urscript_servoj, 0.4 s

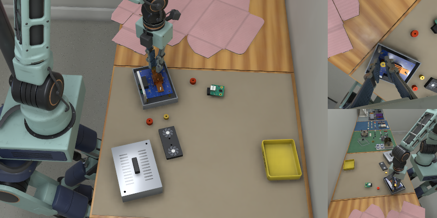R joints -76 13 -42 124 11 47 -32, 326 221 62, 0 0 -100, 85 -52 0, 15. Torso joints 237. Base. Camera 417 -712 1176, -4 56 -82, 100 6 -1
servoj([-1.3183, 0.2196, -0.7387, 2.1679, 0.1967, 0.8201, -0.5622])
rq_move(227)
set_torso([0.237])
set_base([0.000, 0.000, 0.0000])

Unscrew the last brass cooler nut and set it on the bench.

servoj([-1.1813, 0.1826, -0.5683, 2.1837, 0.1312, 0.8047, -1.3030])
rq_move(255)
